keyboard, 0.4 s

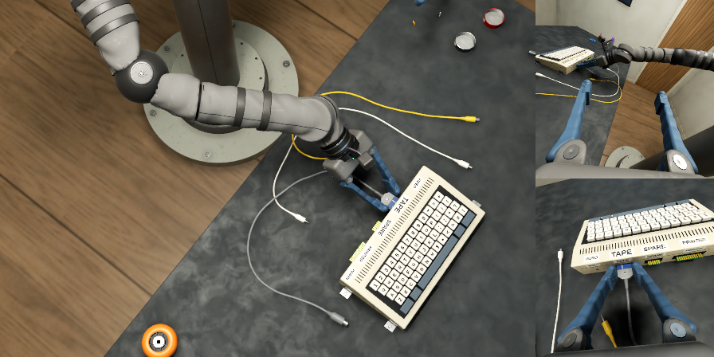R 205 1407 389, 61 65 -46, -61 0 -80, 29. L 213 1221 787, -53 20 -82, -84 -26 48, 124. Camera 1440, -3 96 29, 100 3 0

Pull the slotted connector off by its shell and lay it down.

R> a19 r1 w15 x28
